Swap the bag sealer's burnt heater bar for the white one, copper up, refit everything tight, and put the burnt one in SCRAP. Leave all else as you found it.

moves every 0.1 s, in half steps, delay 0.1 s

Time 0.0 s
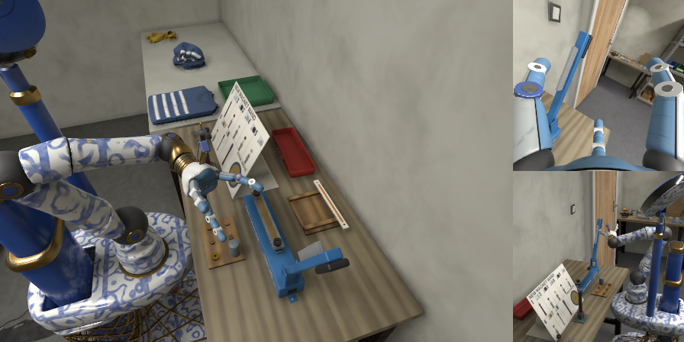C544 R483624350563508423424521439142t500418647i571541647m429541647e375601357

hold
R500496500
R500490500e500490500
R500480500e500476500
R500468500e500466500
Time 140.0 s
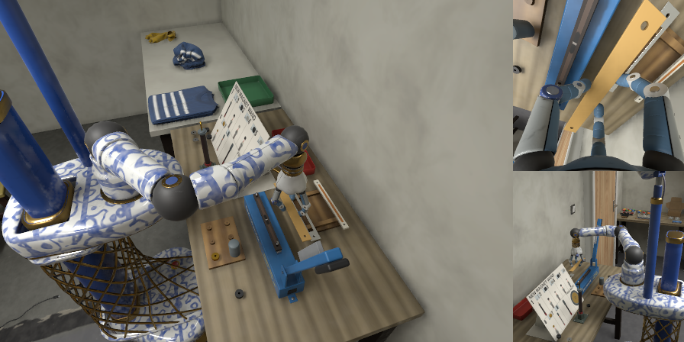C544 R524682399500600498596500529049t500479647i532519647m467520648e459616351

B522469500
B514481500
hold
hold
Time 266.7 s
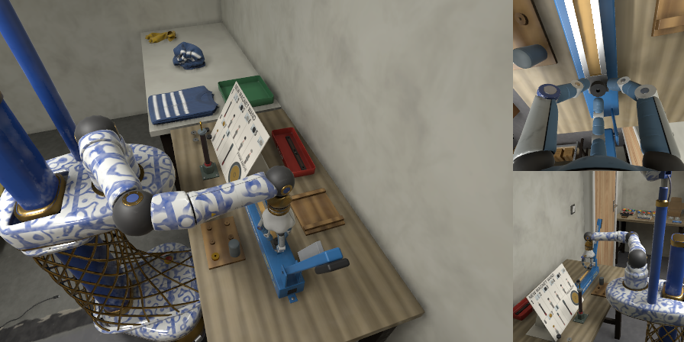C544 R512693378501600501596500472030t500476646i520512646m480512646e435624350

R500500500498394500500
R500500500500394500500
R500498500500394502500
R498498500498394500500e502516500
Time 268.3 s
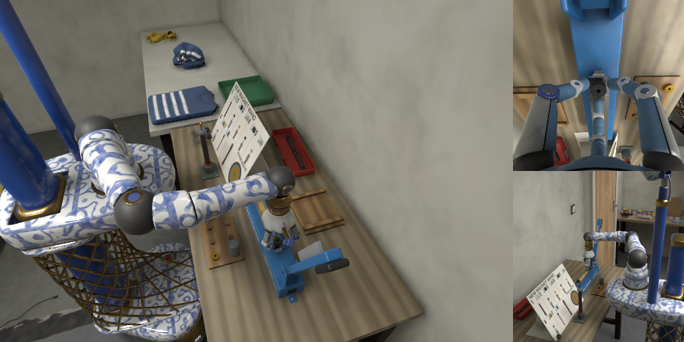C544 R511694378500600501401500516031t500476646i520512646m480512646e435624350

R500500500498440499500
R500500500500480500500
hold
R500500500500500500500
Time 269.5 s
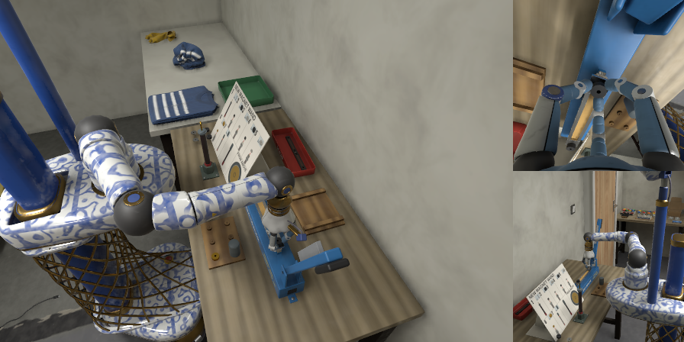C544 R511694378500600500401500488022t500481646i517509646m484509646e435624350

R500498500500590500500m515491491
R500498500500602500500
R500498500500604500500m514491492
R500498500500606500500
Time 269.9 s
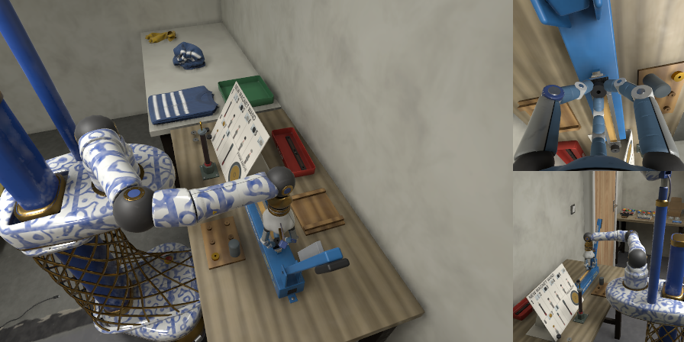C544 R512694378500600500415500553019t500482646i516509645m485509645e435622350

R500498500500606500500
R500498500502606500500
R500498500502606500500
R500498500500606500500
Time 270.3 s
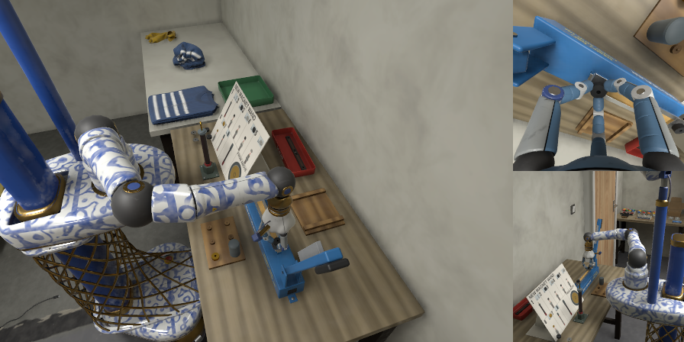C544 R511694378500600501480499598019t500482646i515509645m485509645e436618351

R500498500500604500500
R500498500500606500500
R500498500500606500500
R500498500500606500500
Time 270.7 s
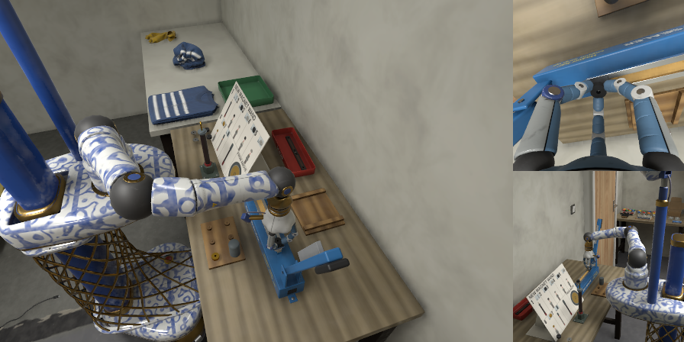C544 R512694378500600500557500582019t500482646i516509645m485509645e436613352

R500498500502606500500e487594480
R500498500501606498500
R500498498501608498500t500513494i487493493
R498498500500604500500
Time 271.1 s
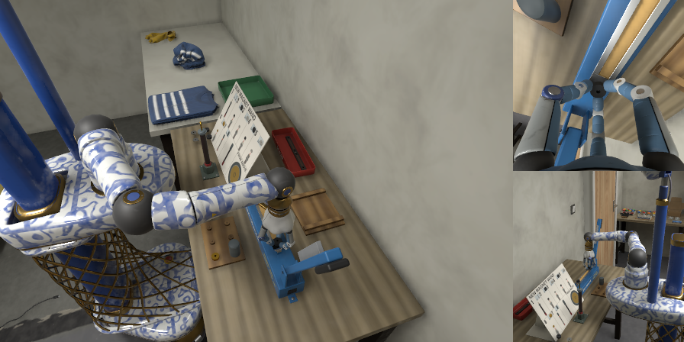C544 R512694378500600501599499515019t500482646i515508646m485508645e435623350

R500498500500604500500
R500498500500606500500
R500498500500606500500
R500498500502606500500
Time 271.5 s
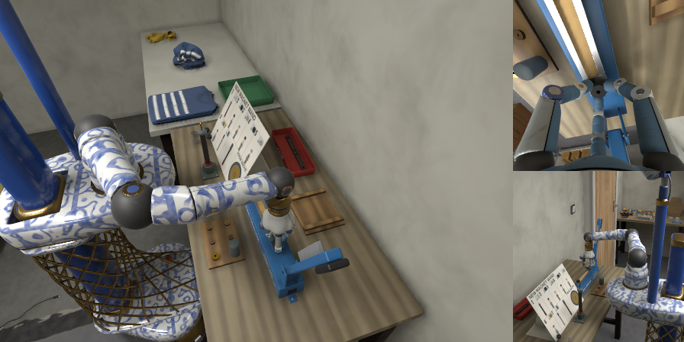C544 R511694378500600501579500439019t500482646i515509646m485508645e435619351

R500498500501606498500
R500498500500606500500
R500498502500606500500
R500498500500606500500
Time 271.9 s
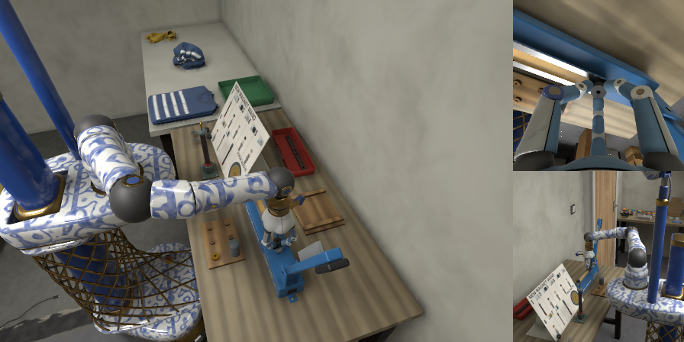C544 R511694378500600501510501401019t500482646i515509646m484509645e436614351

R500498500500606500500e490592486
R500498500500606500500t500511494i486491492
R500498498501600498500i485490491m515490491
R500498500500560498500
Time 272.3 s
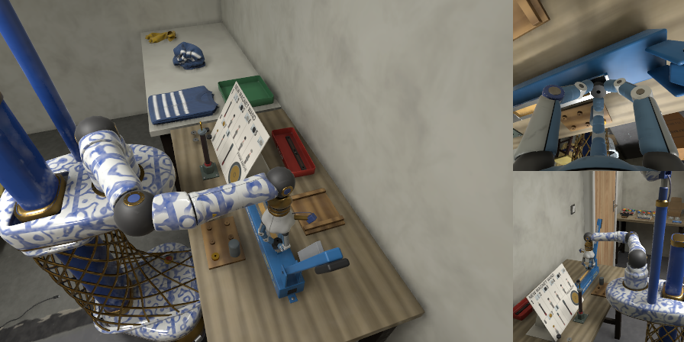C544 R512694378500600501436501423019t500483646i515509646m485509646e435624350

R500498500500520500500
hold
hold
R500496500500498500500t500509496i489494494m511493494
R500496500500494500500t500503499i496498498m504498498
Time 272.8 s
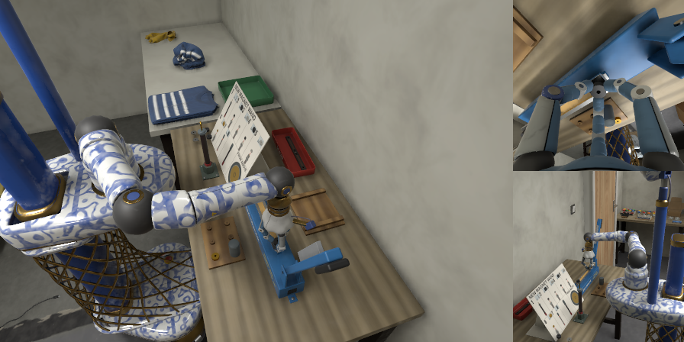C544 R511694378500600500423501436019t500482645i515509646m485509645e435623350

R500494500500488500500t500499500i501500500m499500500
R500494500500476500500t500499500i501500500m499501500
R500494500500442500500t500498500i502500500m499501500
R500496500500410500500t500498500i502501500m499501500
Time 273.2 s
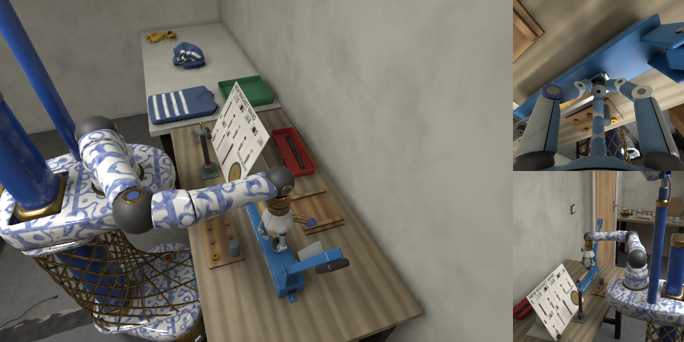C544 R512694378500600500430501428023t500481646i517510646m483509646e435622350

R500498500498398500500
R500500500498394500500
R500500500500394500500t500499500i501501500m499501500
R500500500500394500500t500498500i501501500m498501500
